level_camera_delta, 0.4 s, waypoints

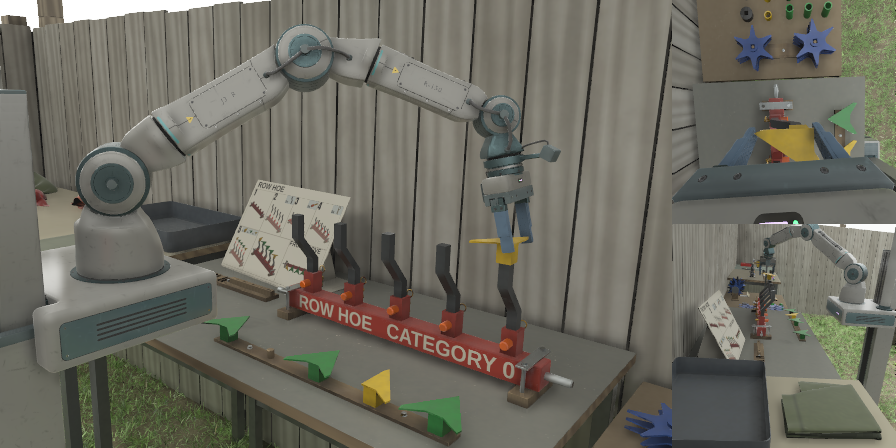R 330 255 1032, 21 97 -16, -62 0 -79, 79. Base. Camera 552, 0 22 98, 100 -2 0

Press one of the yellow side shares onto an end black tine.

R499510500500500500490 B500500500
